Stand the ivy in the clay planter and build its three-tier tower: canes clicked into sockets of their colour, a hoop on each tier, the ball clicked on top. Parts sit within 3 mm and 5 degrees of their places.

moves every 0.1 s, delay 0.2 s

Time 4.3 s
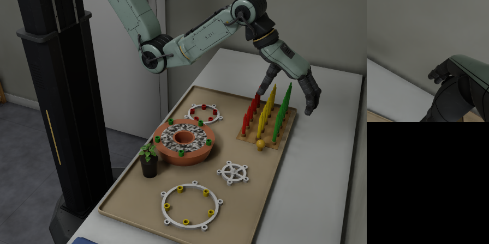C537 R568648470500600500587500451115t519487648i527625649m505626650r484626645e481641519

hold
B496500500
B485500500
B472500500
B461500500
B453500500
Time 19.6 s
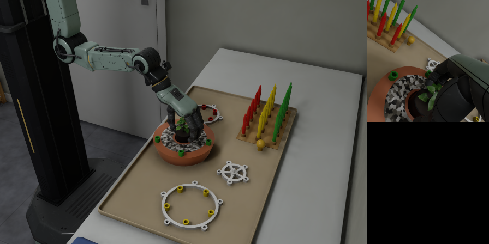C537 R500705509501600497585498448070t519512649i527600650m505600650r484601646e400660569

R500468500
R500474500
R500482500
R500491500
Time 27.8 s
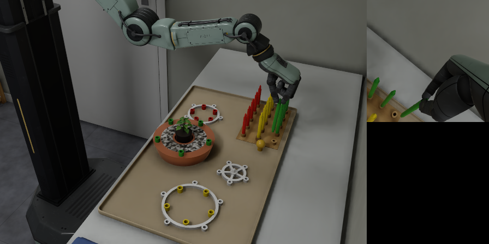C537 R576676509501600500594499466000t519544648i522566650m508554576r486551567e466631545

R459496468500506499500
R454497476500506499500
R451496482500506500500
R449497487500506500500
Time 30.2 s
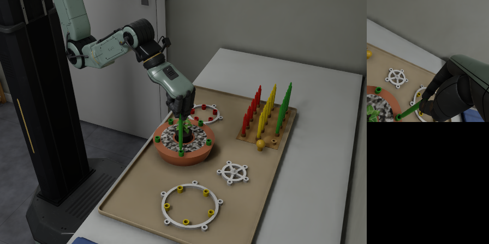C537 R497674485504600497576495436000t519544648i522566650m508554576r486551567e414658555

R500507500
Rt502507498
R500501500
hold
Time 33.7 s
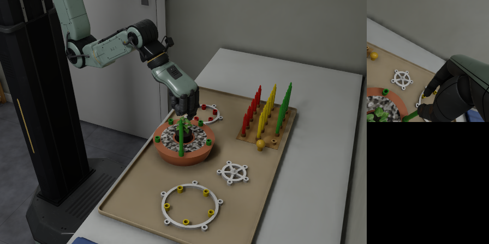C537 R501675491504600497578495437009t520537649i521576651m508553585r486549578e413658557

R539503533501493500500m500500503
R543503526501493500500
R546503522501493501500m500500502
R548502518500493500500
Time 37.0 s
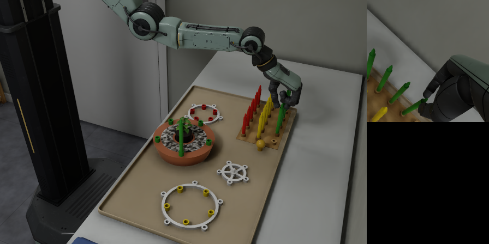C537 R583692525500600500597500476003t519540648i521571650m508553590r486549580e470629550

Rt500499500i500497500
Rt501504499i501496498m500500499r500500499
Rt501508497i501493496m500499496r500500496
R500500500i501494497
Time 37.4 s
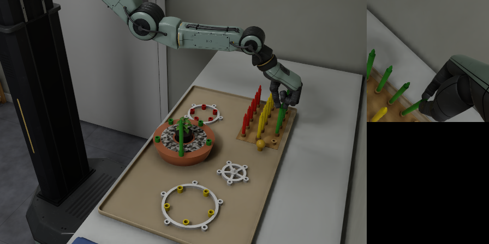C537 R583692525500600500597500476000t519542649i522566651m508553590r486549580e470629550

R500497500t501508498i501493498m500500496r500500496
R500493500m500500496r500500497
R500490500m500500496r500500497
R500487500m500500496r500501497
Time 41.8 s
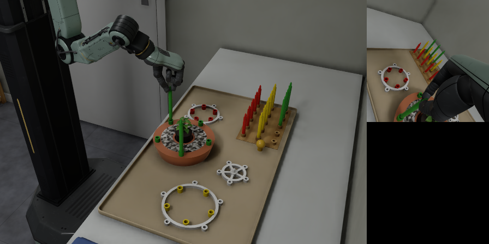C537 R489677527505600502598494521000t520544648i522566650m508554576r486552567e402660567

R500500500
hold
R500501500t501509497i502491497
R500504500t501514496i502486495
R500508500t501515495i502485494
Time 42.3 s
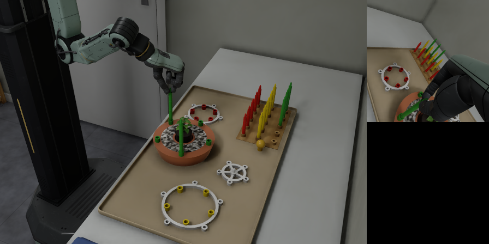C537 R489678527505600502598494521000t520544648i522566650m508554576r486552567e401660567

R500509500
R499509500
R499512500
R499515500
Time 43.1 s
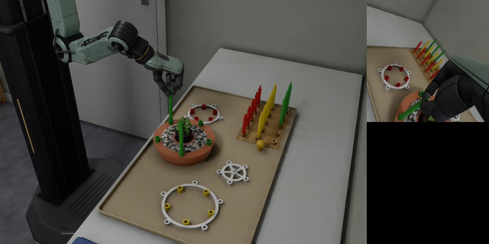C537 R489680527507600502597493521000t518546648i522566650m508554576r486552567e400660568

R501500500
R501497500
R500497500t501507498i501493497m500500501r500500502
Rt501508497i501492497r500500501
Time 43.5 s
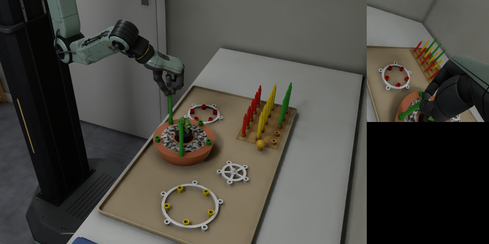C537 R489679527506600502598494521000t519544648i522565650m508553581r486550571e400660568

Rt501510497i501491497m500500499
Ri502490497r500501498
Rt501508498i501492498
R500499500t500503499i500497499m500500501r500499500
R500501500t500499500i500501500r500499502
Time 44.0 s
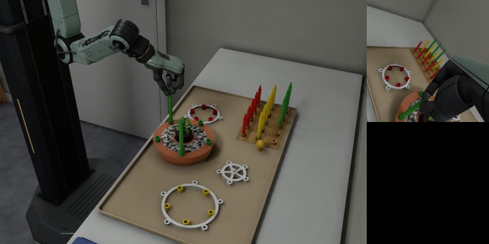C537 R489679527505600502598494521000t519544648i522565650m508553581r486550572e401660568

hold
Rt500499500i500501500
Ri500501500
Rt500497499i499503499
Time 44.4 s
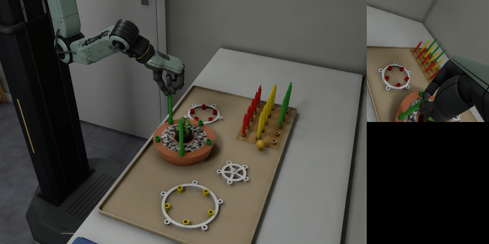C537 R489679527505600502598494521000t518542648i522567651m508553582r486549573e401660568

R500499500t501493500i499509500m500500502r500500502
R499496500t501494500i499508500m500499504r500499504
R496483504500501500500t500497500m500498505r500499505
R496473509500502500500t500501500m500499504
R509479517i500501500m500500503r500500502
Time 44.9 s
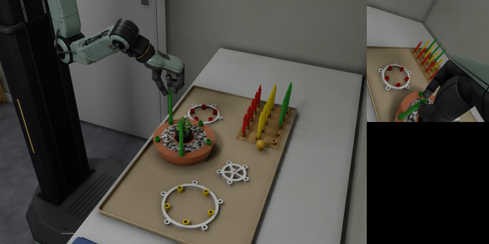C537 R488679527505600502598494521008t519536648i521574650m508553584r486549575e401660568

R525492523501499501500t501500501
R539506520501496501500m499501502r500500501
R547515512500494500500
R549516500500493499500
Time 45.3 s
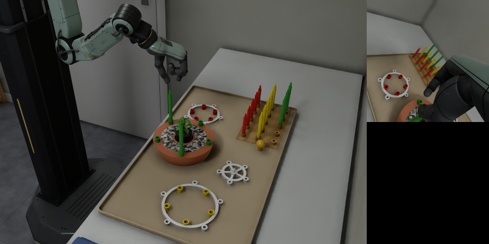C537 R493670534505600502598495520008t519537648i521576650m508552588r486548579e403660566

R544513489501493499500
R532510482501495499500
R520508480500497499500
R509505487
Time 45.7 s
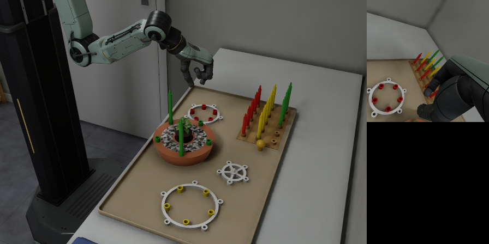C537 R513677535504600503595496530009t520536649i521576650m507552590r486548579e417658559

hold
R499500499500500499500
hold
R500500500
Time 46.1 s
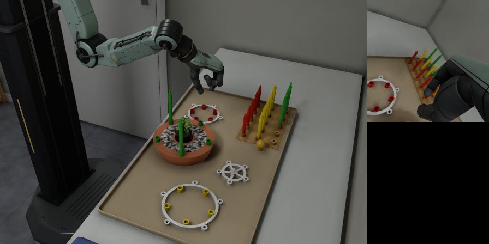C537 R519679530504600503594495532009t520536649i521576650m507552590r486548579e422656555

hold
R500505500e500505500
R500513500e500514500
R500520500e500520500
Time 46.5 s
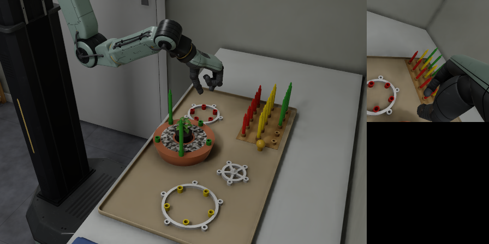C537 R518679530504600504594495533009t520536649i521576650m507552590r486548579e422657555

R500524500e499521501
R500523500e499520501
R500519500e500519500
R500511500e502516499
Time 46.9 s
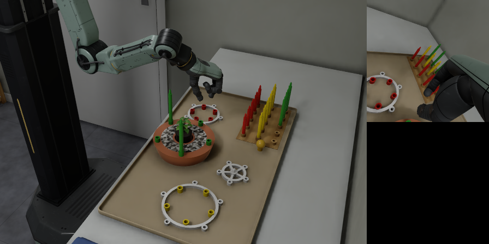C537 R518687530504600504594495532009t520536649i521576650m507552590r486548579e421664555

hold
hold
hold
hold
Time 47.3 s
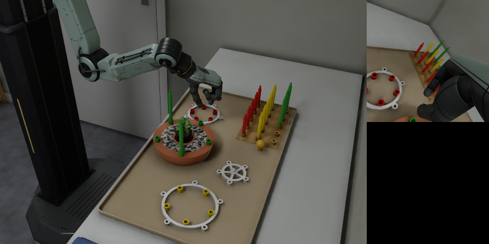C537 R518693530504600503594495533009t520536649i521576650m507552590r486548579e422671555

hold
R514498501500502500500
R529495503499505501500
R541492504499508501500
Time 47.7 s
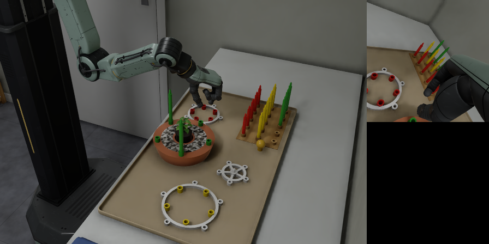C537 R519693530504600503595495532009t520536649i521576650m507552590r486548579e422670555

R549490505500510501500
R553489505500510501500
R553489505499510500500
R553488505499511500500
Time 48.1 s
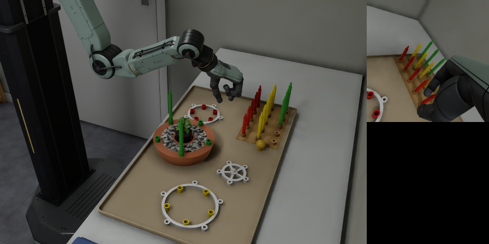C537 R538689532502600503598497520009t520536649i521576650m507552590r486548579e434666553

R553488506499511500500
R553489505499510500500
R553490505499510500500
R551493505499510500500
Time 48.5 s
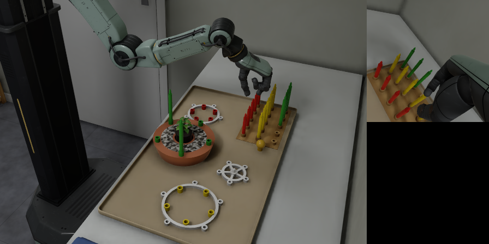C537 R562684534501600502600499504009t520536649i521576650m507552590r486548579e452657552

R547497505498510499500
R536504504498510499500
R523512502499508499500
R511512500500505499500
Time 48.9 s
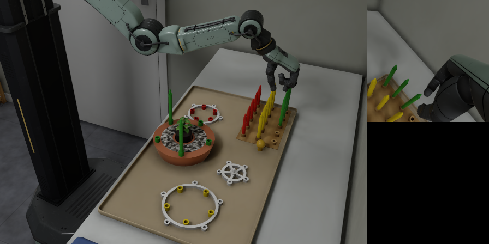C537 R584682536499600500599501489009t520536649i521576650m507552590r486548579e470643553

hold
hold
R499500500
hold
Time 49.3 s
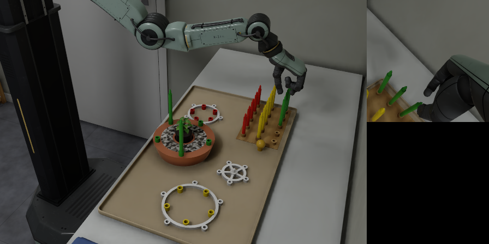C537 R588685537500600500598500483009t520536649i521576650m507552590r486548579e474639554

R500507500499500500500
R500513499t500502500i500499500
R500515499t500503499i500498499
R500512499t500507498i500494498m500500498r500500498
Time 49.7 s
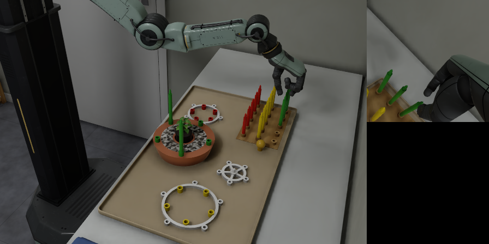C537 R588687537500600499598500483009t520536649i521576650m507552590r486548579e474639554

R500508500t500501500i500498500m501500500r500500501
Rt500502500i500499500m500500499r501500500
Rt500505499i500497499m500500497r500501497
Rt500499501i500502501m500500501r500500501
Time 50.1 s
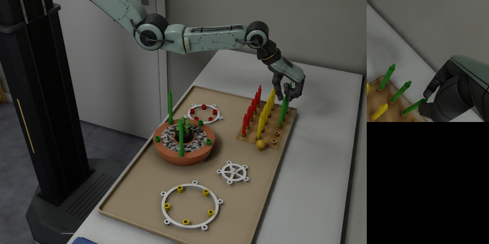C537 R588692536500600499598500483003t520540648i521572649m508552589r486548579e474640554

Rt500501501i500500502r500500502
Rt500502501i500499501
Rt500505500i501494500
Rt500506500i501494500
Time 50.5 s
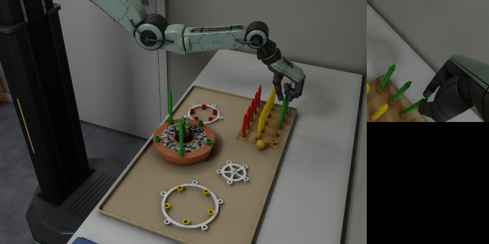C537 R588692536500600499598500483002t520542649i521572651m508552589r487549580e474640554

Rt499505500i500494500
Rt500504498i500496498m500500499r500500499
Rt501507497i501493497m500500496r500500496
Rt501508497i501493497
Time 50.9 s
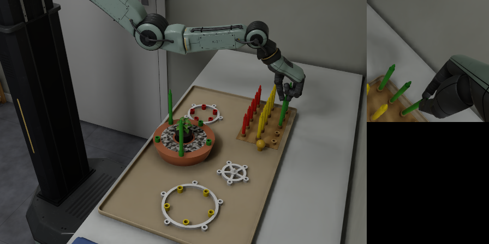C537 R588692536500600499598500483000t519545650i521568651m508552590r487549580e474640554

R500497499t501509497i501492497m500500496r500500496
R499494500m500500496r500500497
R500491500m500500496r500500497
R500488500t501508498m500500496r500500497
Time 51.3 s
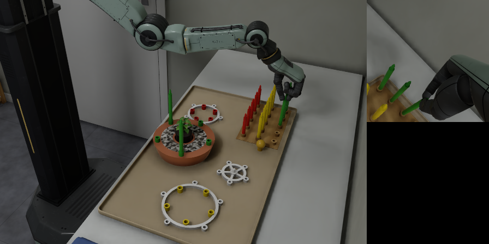C537 R588691536500600499598500483000t519546649i522568650m508553585r487549575e473640554

R500484500m500500496r500501497
R500482500m500500496r500501497
R500486500m500500497r500501497
Rm500501497r499501497
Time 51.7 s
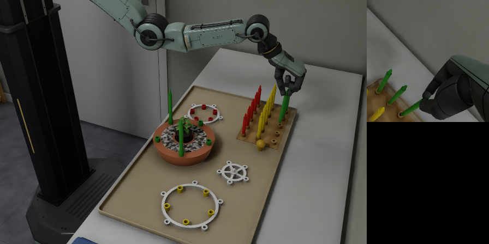C537 R588685536500600499598500483000t519546649i522568650m508553580r487550571e474639554

hold
hold
R495492489500502500500
R490485477500504500500
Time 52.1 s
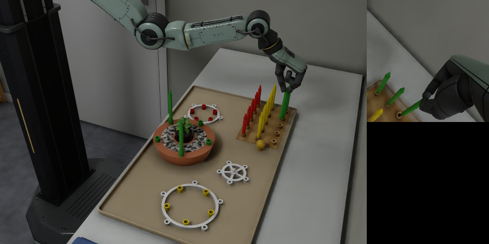C537 R588683536500600499598500483000t519546649i522568650m508554576r486551568e474639554

R485487464500504500500
R481491456500505500500
R479493452500505500500
R478493453500505500500
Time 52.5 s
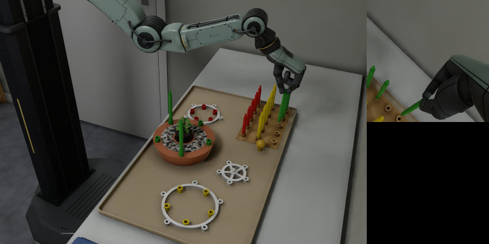C537 R583678524500600499597500477000t519546649i522568650m508554576r486551568e472640550

R474494456500505500500
R469494460500506500500
R462493467499506500500
R457492475499506500500
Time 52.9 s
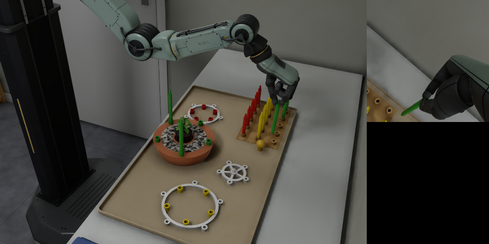C537 R572675504501600499595499469000t519546649i522568650m508554576r486551568e467643542

R452493485500506500500
R449494494500506500500
R449495502500505500500
R449495506500505501500
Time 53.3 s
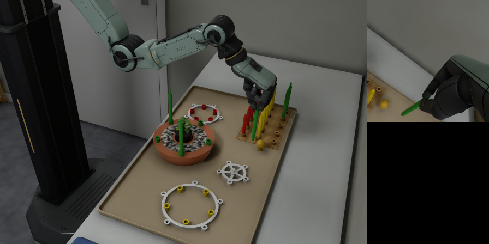C537 R552672494502600499592497461000t519546649i522568650m508554576r486551568e455651539

R450496508500505501500
R453498508500505501500
R464502506500504501500
R476506504501503501500
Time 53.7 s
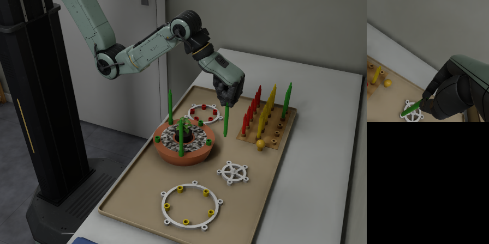C537 R530670496503600498588496453000t519546649i522568650m508554576r486551568e441661544

R488506502501502501500t502508498i501492498r500501499
R497502501
hold
hold
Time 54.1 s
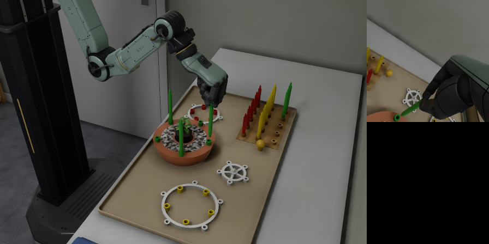C537 R520671497503600498586496450000t520547649i522568650m508554576r486551567e432666548

R499505503
R498510505499500499500
R498510505
R499508503
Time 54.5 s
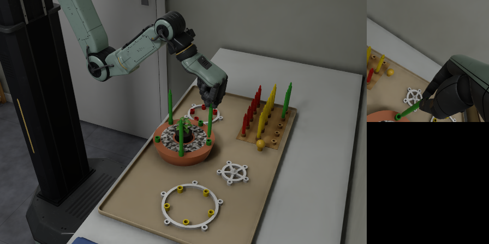C537 R520673498503600498586497450000t520547649i522568651m508554576r486552567e432666548

R500508501
R500507500
R500504499
hold
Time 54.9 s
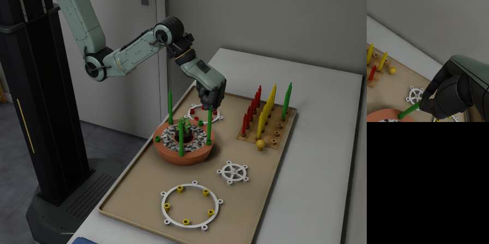C537 R520677500504600497586496450000t520547649i522568651m508554576r486552567e429668550

hold
hold
R500505500t502512496i502488496r500500501
R500510500t503515494i503485494
R499511501i503484494
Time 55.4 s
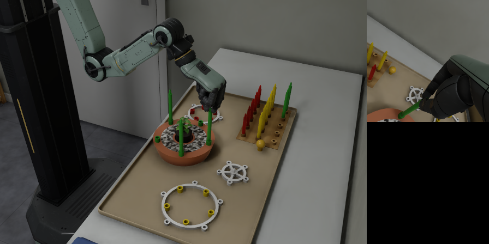C537 R520677499504600497586495450000t520547649i522568651m508554576r486552567e428668551

R499510501t503516495
R499514501
R499517500
R499517500t501515495r500500499
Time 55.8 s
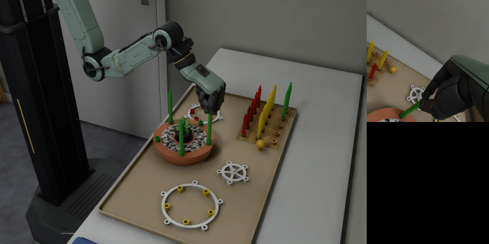C537 R520680499505600497586494450000t520547648i522567650m508554576r486552568e427668552

R499516501t501509497i501489497m500500501r501500500
R500511501t501506498i501492498m500500503r500499502
R500505500m500499504r500498504
R501500500
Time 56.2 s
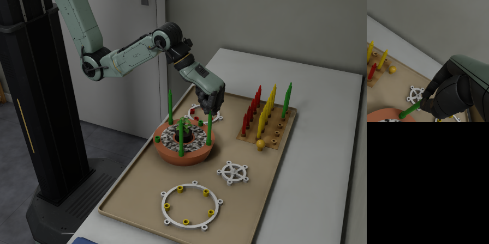C537 R520680499506600496586493450000t519548648i522568650m508554576r486552567e426669552

R501496500m500499503r500499503
R500496500t501508497
Rt501510497i501490497m500500501
Rt501511497m500501499r500501499
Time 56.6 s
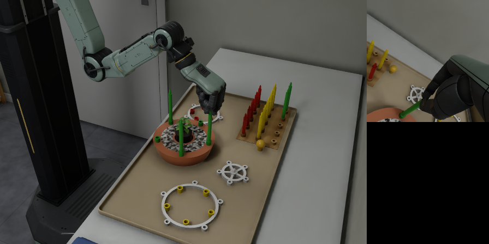C537 R520679499504600497586496450000t519547649i522568651m508553580r486550572e428668551

Rt501512496i501488496
Rt501509497i501491497m500500499
R500499500t500503499i500497499m500499500r500499500
R500500500t500499500i500501500m500499501r500499501
hold
Rt500499500i500501500
Ri500501500
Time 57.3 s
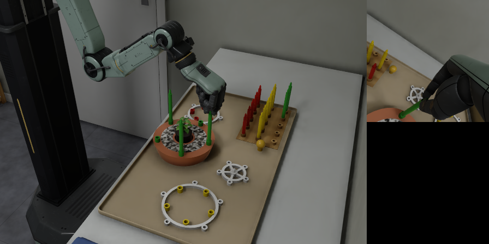C537 R520679499504600497586495450000t519545649i521569651m508552581r486549572e428668551

Rt500497500i499503500
R500499501t500494500i499506500m500500502r500500502
R500496501t500493500i499506500m500500503r500499505
R503484502500498500500t501495500i500504499r500499505
R508473506500495500500m500500503r500499504
R522475515500493501500
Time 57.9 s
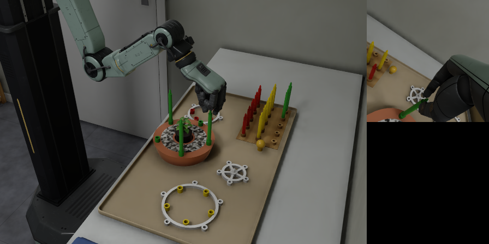C537 R520678499504600497586495450005t519539649i521575651m508552583r486549575e428668551

R536484523501492501500m500500503r500500502
R543496528501493501500m500500503
R544505529500494501500
R544510529500494500500m499500502
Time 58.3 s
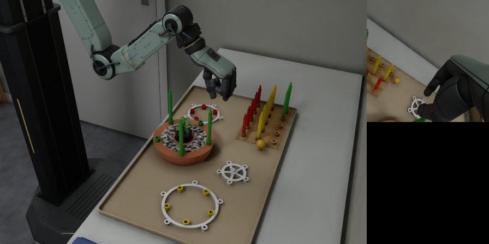C537 R529668506503600498591496458008t519537649i521576650m508552587r486548579e438664548

R544510529501494500500
R544511529501494500500
R544511528500494500500
R544511529500494499500
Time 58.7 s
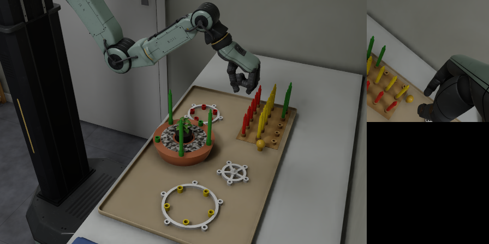C537 R549672519501600499594499467008t519537649i521576650m508552589r486548580e449659551

R544511529500494499500
R543511529500494500500
R543511528501494500500
R542512527501494499500
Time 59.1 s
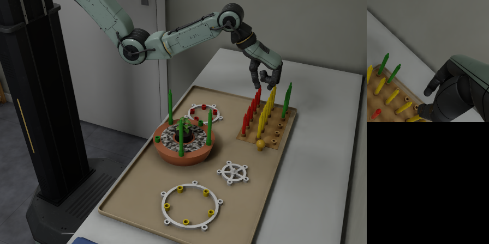C537 R569677532500600499597500476008t519537649i521576650m507552590r486548580e461651554

R539512526500495499500
R530513520500496499500
R521513514500496499500
R510509506
